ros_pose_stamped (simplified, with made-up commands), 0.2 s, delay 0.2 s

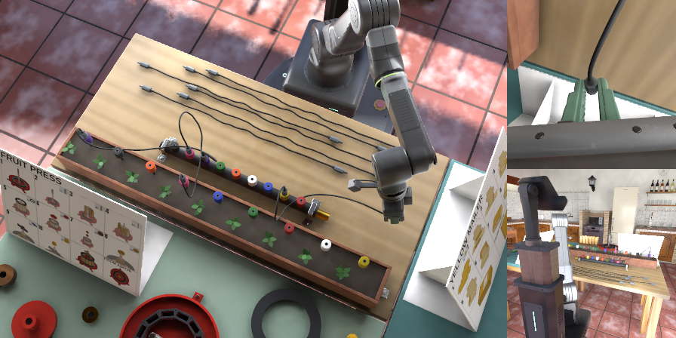R 581 319 111, 12 27 -96, -94 -28 -19, 14. Base. Camera 1107 190 1519, -34 -16 -92, -36 93 -3
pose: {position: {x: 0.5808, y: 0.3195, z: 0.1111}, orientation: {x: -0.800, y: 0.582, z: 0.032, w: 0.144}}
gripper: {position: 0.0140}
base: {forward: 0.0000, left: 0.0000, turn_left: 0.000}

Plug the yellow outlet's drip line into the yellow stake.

pose: {position: {x: 0.6217, y: 0.3100, z: 0.1420}, orientation: {x: -0.853, y: 0.510, z: -0.084, w: 0.073}}
gripper: {position: 0.0001}
